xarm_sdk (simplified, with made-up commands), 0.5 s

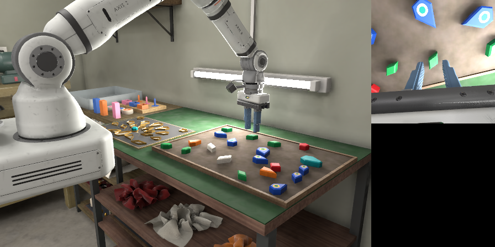R 686 -15 55, 0 -1 -100, 9 100 -1, 34. Base. Camera -53 -733 355, 53 81 -27, 83 -55 -3
arm.set_servo_cartesian([686.4, -15.4, 54.6, -179.7, 0.0, 175.1])
arm.set_gripper_position(259)
base.move(0.0, 0.0, 0.0)

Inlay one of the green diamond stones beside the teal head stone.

arm.set_servo_cartesian([687.1, -16.1, 33.0, -180.3, 0.2, 175.1])
base.move(0.1, 0.0, 0.0)
